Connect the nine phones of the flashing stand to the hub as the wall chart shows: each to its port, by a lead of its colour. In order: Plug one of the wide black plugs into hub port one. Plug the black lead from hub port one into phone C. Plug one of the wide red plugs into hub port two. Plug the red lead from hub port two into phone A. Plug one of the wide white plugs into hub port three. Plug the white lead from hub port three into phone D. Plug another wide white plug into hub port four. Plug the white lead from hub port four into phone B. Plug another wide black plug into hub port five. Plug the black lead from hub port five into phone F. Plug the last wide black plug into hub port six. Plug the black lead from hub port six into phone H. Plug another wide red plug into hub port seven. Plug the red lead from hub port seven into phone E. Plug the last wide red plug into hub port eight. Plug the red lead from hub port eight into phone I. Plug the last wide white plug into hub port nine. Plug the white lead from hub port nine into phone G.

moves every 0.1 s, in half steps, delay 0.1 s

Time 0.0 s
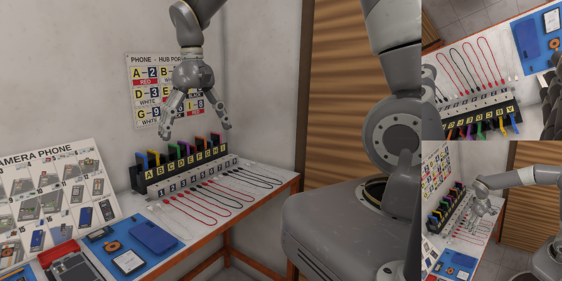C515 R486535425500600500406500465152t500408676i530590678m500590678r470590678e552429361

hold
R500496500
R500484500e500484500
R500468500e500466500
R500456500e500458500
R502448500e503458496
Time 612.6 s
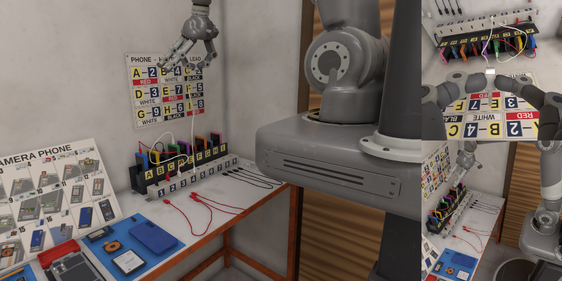C515 R485497494485596525415500447008t500481658i530625657m500513659r470624658e545404396

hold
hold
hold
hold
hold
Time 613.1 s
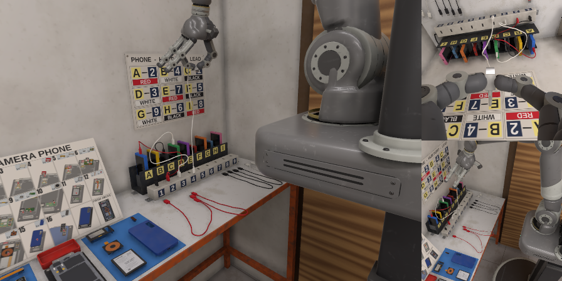C515 R485497494485596525415500447008t500481658i530625657m500513659r470624658e545404396

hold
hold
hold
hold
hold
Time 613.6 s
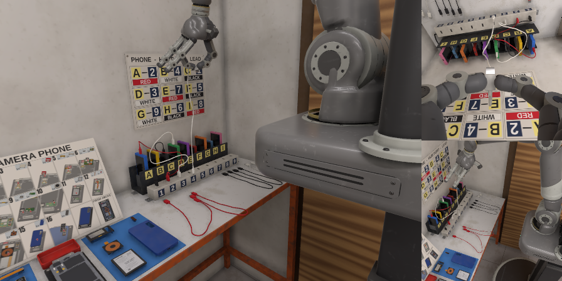C515 R485497494485596525415500447008t500481658i530625657m500513659r470624658e545404396

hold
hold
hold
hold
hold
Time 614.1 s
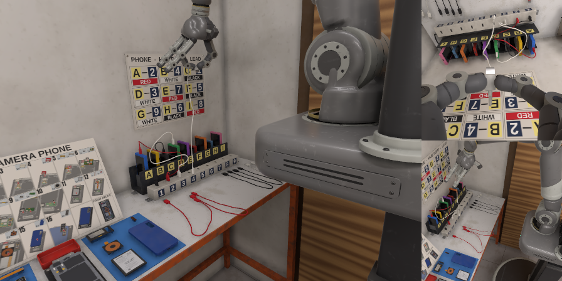C515 R485497494485596525415500447008t500481658i530625657m500513659r470624658e545404396

R500506500
R500514500
R499524502
R499532502
R500542500
R500548500
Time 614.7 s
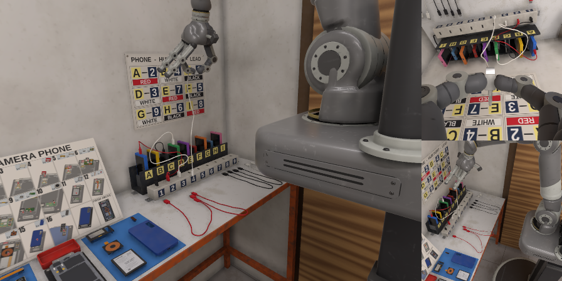C515 R485502495485596525415501447008t500481658i530625657m500513659r470624658e544404397

R504552498
R509554493498500499500
R517556487498502499500
R524558484498502499500
R530560481497502498500
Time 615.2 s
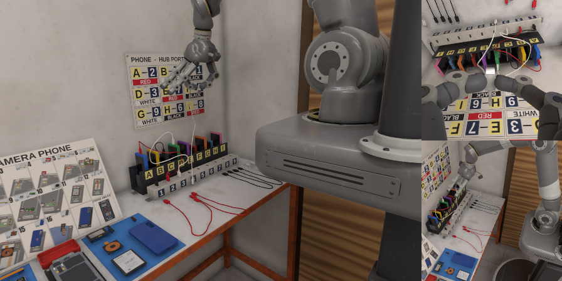C515 R487517493486596524415501448008t500481658i530625657m500513659r470624658e542406401

R532562477497504498500
R536562475497504498500
R541562471495504497500
R545564468494506499500
R546566467494506499500
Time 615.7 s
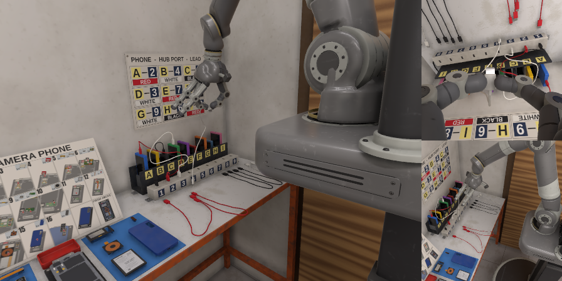C515 R496535486489597521413501451008t500482658i530625657m500513659r470624658e541407404

R548566466493506496500
R549566464493508496500
R549566464495508497500
R551568465495506497500
R548568466495506497500
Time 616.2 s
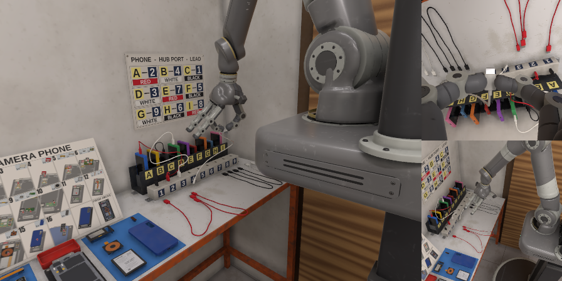C515 R510554477492598516410500457008t500482658i530625657m500513659r470624658e541409409

R548572466495508497500
R547574468495508497500
R547576468496510500500
R545576468496510500500
R542576469498508499500
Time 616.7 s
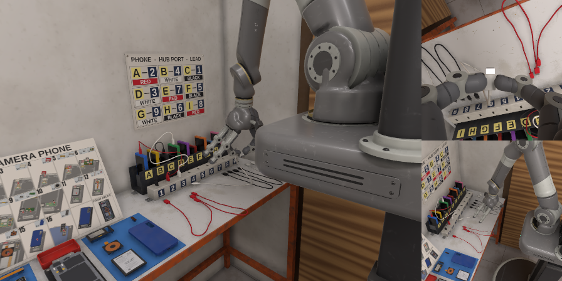C515 R524574467495599511407500464008t500482658i530625657m500513659r470624658e540415422

R536576471501506498500
R531576472502506501500
R529574475503506502500
R528572477503504502500e517562569
R522566478507500504500e530564567
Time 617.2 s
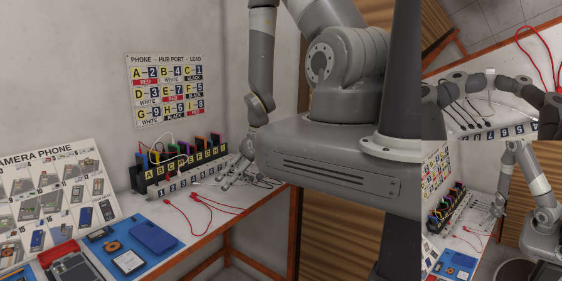C515 R534596460496599512404500471008t500482658i530625657m500513659r470624658e540429441

R517560483512498507500e541566564
R514550488516492512500e557566557
R511540490519486516500e571566552
R507532492522482518500e579568547
R502530497524480519500e582576542
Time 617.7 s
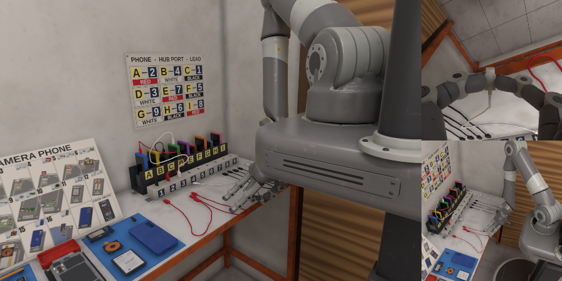C515 R538612455488597522406496466008t500482658i530625657m500513659r470624658e553448457

R502528497524480519500e582584535
R503528495526482518500e582590531
R505530496528482519500e578596526
R504530498529480518500e577602516
R504530498530482516500
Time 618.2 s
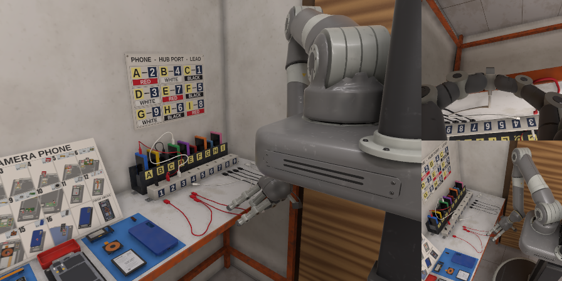C515 R538620455467586540415491448008t500482658i530625657m500513659r470624658e573471467

R505530496527484516500
R504532498528484515500
R501538498527486514500
R501546498520490510500i500503497r500498502
R499554502515492507500r500499501
